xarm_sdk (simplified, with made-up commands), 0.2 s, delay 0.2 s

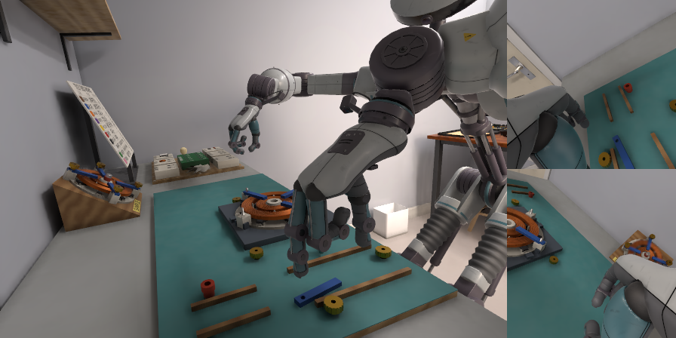R 639 -316 123, -1 0 -100, 94 35 0, 11, tips 24 36 133, 26 81 135, 9 54 93. L 723 327 104, 0 0 -100, -98 -18 0, 64, tips 21 0 153, 21 -115 154, 9 -55 93. Base. Camera 923 626 313, -30 -92 -25, -94 33 -9
right.set_servo_cartesian([639.4, -316.1, 123.0, -179.7, -0.2, 110.2])
right.set_gripper_position(77)
right.move_thumb(23.8, 36.2, 133.5)
right.move_index(25.9, 80.7, 134.8)
right.move_middle(8.8, 54.0, 92.7)
left.set_servo_cartesian([722.9, 327.5, 103.7, -180.0, 0.0, -79.6])
left.set_gripper_position(460)
left.move_thumb(21.3, -0.1, 153.4)
left.move_index(21.0, -115.0, 154.5)
left.move_middle(8.7, -54.7, 92.7)
base.move(0.0, 0.0, 0.0)

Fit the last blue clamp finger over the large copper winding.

right.set_servo_cartesian([639.4, -316.3, 122.9, -179.7, -0.2, 110.2])
right.set_gripper_position(76)
right.move_thumb(23.9, 35.6, 133.3)
right.move_index(25.9, 80.8, 134.8)
right.move_middle(8.8, 54.1, 92.9)
left.set_servo_cartesian([730.5, 301.3, 57.5, -180.0, 0.1, -79.6])
left.set_gripper_position(459)
left.move_thumb(21.3, -0.4, 153.4)
left.move_index(21.6, -115.7, 154.8)
left.move_middle(8.7, -54.3, 92.3)
base.move(-0.2, 0.0, 0.0)
